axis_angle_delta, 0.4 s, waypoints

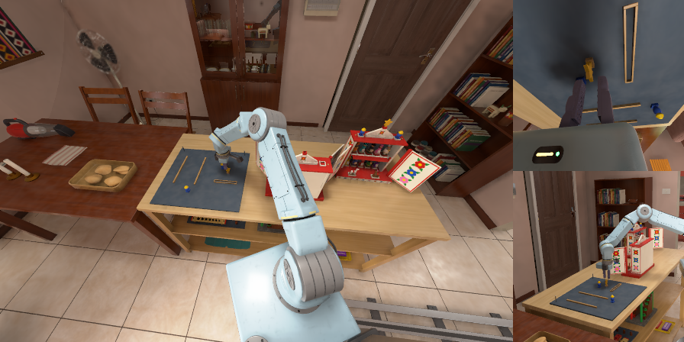R 664 113 78, -1 0 -100, -90 43 0, 20. Base. Head -19 49. Camera 14 159 770, 62 -21 -76, -32 -95 0

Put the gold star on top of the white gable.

position: 1.2 -0.4 -3.3
base: 0.0 0.0 0.0
